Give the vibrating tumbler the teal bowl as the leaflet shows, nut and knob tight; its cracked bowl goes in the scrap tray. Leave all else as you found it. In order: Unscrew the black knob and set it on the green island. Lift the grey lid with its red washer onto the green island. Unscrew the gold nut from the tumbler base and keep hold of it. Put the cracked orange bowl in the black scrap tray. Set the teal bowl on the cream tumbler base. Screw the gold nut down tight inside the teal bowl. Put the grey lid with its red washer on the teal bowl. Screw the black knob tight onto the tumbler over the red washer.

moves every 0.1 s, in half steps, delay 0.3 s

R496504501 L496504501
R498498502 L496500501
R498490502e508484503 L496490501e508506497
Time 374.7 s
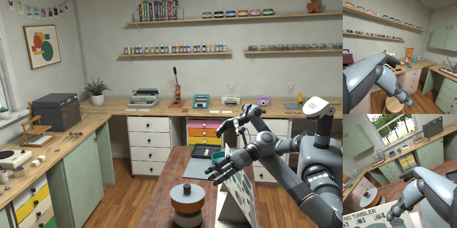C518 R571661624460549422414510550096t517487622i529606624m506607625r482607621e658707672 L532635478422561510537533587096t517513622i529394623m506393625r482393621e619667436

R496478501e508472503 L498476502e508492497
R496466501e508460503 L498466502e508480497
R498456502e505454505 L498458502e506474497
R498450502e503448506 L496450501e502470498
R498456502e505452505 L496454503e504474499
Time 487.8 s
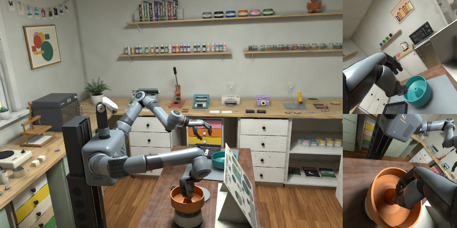C518 R510706548501600500450500587022t518526623i525564624m506564624r486543557e437653525 L543676661546589502411546496044t517483623i526423624m506423625r485422621e444634731

Rt500514497i499493498m500492497
R504502503500502500500t500501500i500499500m500499500
R504502503500510500500t500499500i500501500m500501500
R504502501502524500500t500499500i500502500m500502500e485490494
R504504501502548500500t500499500i500502500m500502500
R502502500500578502500t500498500i500502500m500502500
R500502500502600502500t500496500i500504500m500506500r500499503e414484464
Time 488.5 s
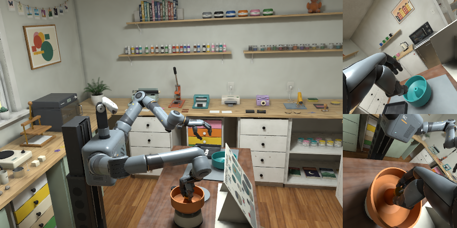C518 R510706548501600499452501588025t517524623i525566625m506565625r486543557e438653525 L543676661546589502411546496044t517483623i526423624m506423625r485422621e444634732

R498500500502608500500t500497500i500505500r500498506
R498502500502608500500t500499500i500503500r500497507
R500502500502606500500i500501500r500499506
R500504500502604500500r500500504
R500504502500594500500
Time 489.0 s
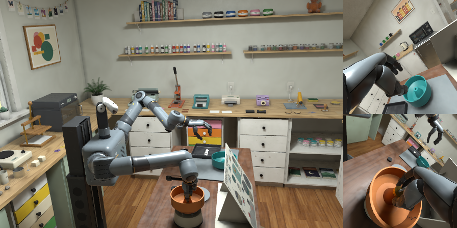C518 R510706547500600499522501598034t517520623i526571625m506571625r487542560e421649518 L544677661546589502411546496044t517483623i526423624m506423625r485422621e444634732

R500502502500590498500
R502500500500588498500
R502502500500588498500e484498500
R500504500500590500500r500499501
R500502500500598500500
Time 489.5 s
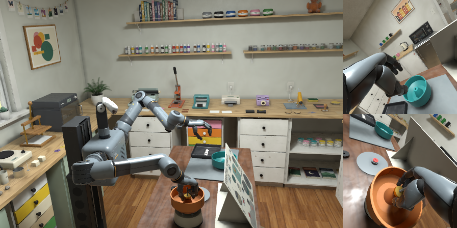C518 R510706547499600500590501543035t517520623i526572625m506572625r487541566e402651513 L543677661546589502411546496044t517483623i526423624m506423625r485422621e444634732

R500502500498606500500
R502502498498610500500
R502502498498610500500e583460531
R502502500498610502500
R500500500498608502500
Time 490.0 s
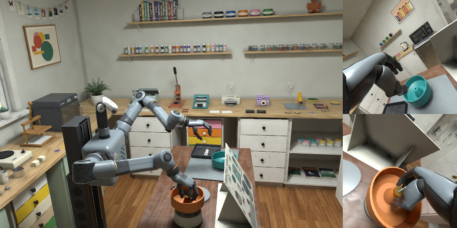C518 R510706547500600501591501460035t517520623i526572625m506572625r487540567e405650514 L543677661546589502411546496044t517483623i526423624m506423625r485422621e444634732

R500500502500610502500e590472554
R500502502500608502500
R498502502499608504500e574476562
R497502504499602504500e563464573
R499498504498586502500e547464569
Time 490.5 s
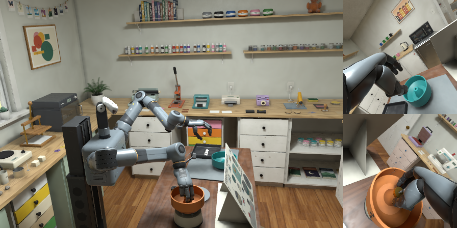C518 R510706547501600501515501401035t517520623i526572625m506572625r487540567e428641525 L544677661546589502411546496044t517483623i526423624m506423625r485422621e444634732

R499498504498562502500e531474553
R500500502500532502500
hold
hold
hold
